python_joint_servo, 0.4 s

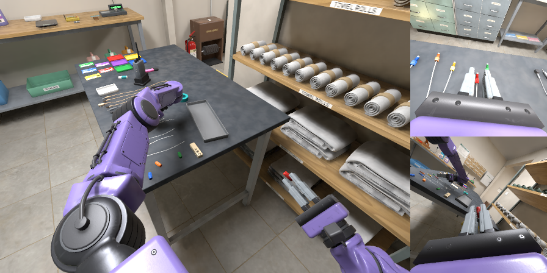R joints 96 27 60 109 108 -41 -49, 462 137 135, 25 96 13, 61 -26 75, 11. L joints 98 57 28 33 44 140 78, 309 727 35, -85 19 -50, 22 98 0, 21. Torso joints 615. Camera 105 63 556, 49 55 -68, 75 -66 0
right.servo_j([1.676, 0.464, 1.054, 1.906, 1.887, -0.710, -0.851])
right.gripper.move(0.011)
left.servo_j([1.703, 0.988, 0.495, 0.573, 0.765, 2.442, 1.362])
left.gripper.move(0.021)
torso.move(0.615)

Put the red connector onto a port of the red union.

right.servo_j([1.675, 0.462, 1.055, 1.904, 1.888, -0.711, -0.852])
right.gripper.move(0.005)
left.servo_j([1.612, 0.974, 0.547, 0.514, 0.807, 2.401, 1.383])
